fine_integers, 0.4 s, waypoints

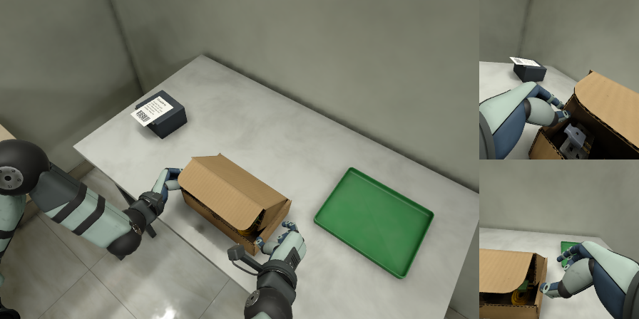R 542 -145 170, 32 62 -71, 93 -37 9, 33, tips 13 8 104, 12 71 105, 5 36 62, -8 34 55. L 566 120 98, 83 -47 -31, -49 -87 0, 0, tips 14 -33 105, 14 -44 105, 6 -38 53, -8 -37 47. Base. Camera 313 -243 769, 45 37 -81, 62 -78 -1
54157,-14502,16968,-21427,-15097,-9453,3281,1272,809,10430,1241,7064,10539,512,3635,6192,-834,3399,5548,56598,12027,9848,22491,-5872,16291,0,1358,-3253,10459,1401,-4402,10519,563,-3787,5309,-840,-3652,4672,0,0,0

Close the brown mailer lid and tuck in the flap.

55359,-10569,20393,-20964,-19600,-5039,3327,1278,789,10429,1248,7133,10521,513,3636,6202,-836,3398,5557,56609,12055,9746,22469,-5887,16246,0,1442,-4954,9829,1685,-2810,9812,562,-3789,5302,-839,-3659,4675,-3,-2,2
